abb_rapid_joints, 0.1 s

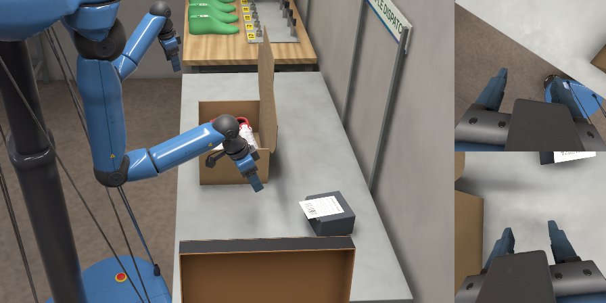R joints 3 -8 115 -1 -83 2, 467 -238 139, 40 -3 -92, -10 -100 -1, 57. L joints 31 8 115 0 -109 -31, 445 438 221, 20 13 -97, 1 -99 -13, 72. Torso joints 786. Base. Camera -99 -1338 1137, 32 74 -59, 92 -39 1
T_ROB_R: MoveAbsJ [3.1,-8.4,115.5,-0.6,-83.3,2.4], vmax, fine, tool0;
T_ROB_R: g_MoveTo 56.5;
T_ROB_L: MoveAbsJ [31.2,8.0,115.2,-0.2,-109.4,-31.5], vmax, fine, tool0;
T_ROB_L: g_MoveTo 71.6;
Set_torso [785.7];
Set_base [0.0,0.0,0.0];

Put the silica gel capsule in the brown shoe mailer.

T_ROB_R: MoveAbsJ [13.9,-8.1,112.7,3.6,-81.0,-8.1], vmax, fine, tool0;
T_ROB_L: MoveAbsJ [31.0,8.1,115.1,-0.3,-109.4,-31.4], vmax, fine, tool0;
Set_base [0.1,0.0,0.0];
